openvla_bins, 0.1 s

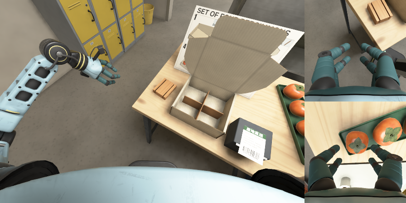R 627 169 397, 2 49 87, 53 -75 41, 69, tips 19 -43 131, 19 43 131, -19 43 131, -19 -43 131. L -175 -116 558, 55 16 82, 46 76 -46, 23, tips 19 20 131, 19 -19 131, -19 -20 131, -19 20 131. Base. Camera 526, 0 -51 -86

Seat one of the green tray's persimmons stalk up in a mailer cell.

128 131 136 128 128 128 159 128 128 128 128 128 128 128 128 128 128 128 128 128 128 128 128 128 128 54 128 128 128 128 128 128 128 128 128 128 128 128 128 128 128
